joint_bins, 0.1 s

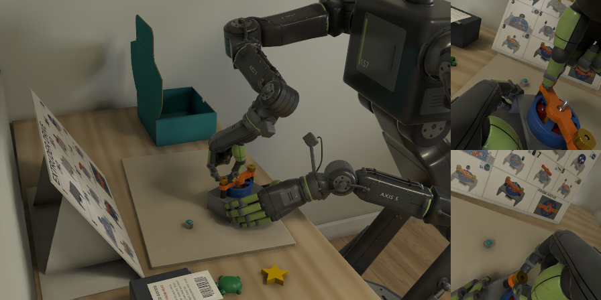R joints 80 4 -97 92 46 -98 114, 478 41 911, 0 0 -100, 91 -42 0, 5, tips 15 33 124, 15 62 125, 7 45 63, -10 43 56, -22 42 51. L joints -13 12 -23 120 -4 -38 79, 423 49 848, 41 -74 -54, -88 -48 -1, 96, tips 16 15 121, 22 -111 120, 5 -111 124, -11 -103 122, -28 -104 103. Torso joints 445. Base. Camera 826 994 1529, -30 -83 -48, -95 32 5

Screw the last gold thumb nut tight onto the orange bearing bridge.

123 118 134 111 132 110 147 0 128 128 128 128 128 128 128 128 128 128 128 128 128 128 128 128 128 128 128 128 128 128 255 128 128 128 128 128 128 128 128 128 128 128 128 128 128 128 128 128 128 128
